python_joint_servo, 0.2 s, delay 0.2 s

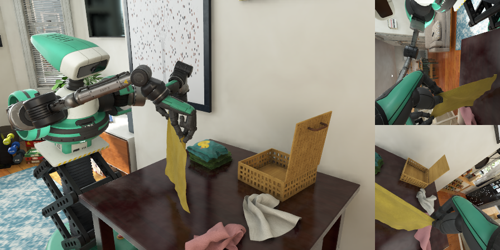R joints 120 11 -81 48 96 -69 -15, 708 0 1038, 11 -4 -99, 63 77 4, 0, tips 14 41 125, 25 48 125, 5 47 126, -10 43 56, -22 42 51. L joints 86 61 -43 111 119 -72 -86, 510 129 1042, 61 -37 -70, 51 86 0, 0, tips 13 -39 125, 24 -48 125, 7 -50 125, -10 -43 56, -22 -42 51. Torso joints 140. Camera 1264 -603 1352, -63 71 -32, 75 66 -3
right.servo_j([2.089, 0.200, -1.410, 0.836, 1.673, -1.196, -0.258])
right.gripper.move(0.000)
right.move_thumb(0.014, 0.041, 0.125)
right.move_index(0.025, 0.048, 0.125)
right.move_middle(0.005, 0.047, 0.126)
right.move_ring(-0.010, 0.043, 0.056)
right.move_little(-0.022, 0.042, 0.051)
left.servo_j([1.507, 1.072, -0.746, 1.945, 2.075, -1.249, -1.505])
left.gripper.move(0.000)
left.move_thumb(0.013, -0.039, 0.125)
left.move_index(0.024, -0.048, 0.125)
left.move_middle(0.007, -0.050, 0.125)
left.move_ring(-0.010, -0.043, 0.056)
left.move_little(-0.022, -0.042, 0.051)
torso.move(0.140)

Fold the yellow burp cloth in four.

right.servo_j([2.093, 0.191, -1.414, 0.826, 1.658, -1.190, -0.293])
right.move_thumb(0.017, 0.061, 0.118)
right.move_index(0.021, 0.039, 0.122)
right.move_middle(0.006, 0.039, 0.121)
right.move_little(-0.021, 0.041, 0.051)
left.servo_j([1.475, 1.069, -0.742, 1.932, 2.097, -1.263, -1.568])
left.move_thumb(0.017, -0.061, 0.117)
left.move_index(0.021, -0.038, 0.120)
left.move_middle(0.006, -0.042, 0.121)
left.move_ring(-0.010, -0.042, 0.056)
left.move_little(-0.021, -0.042, 0.051)
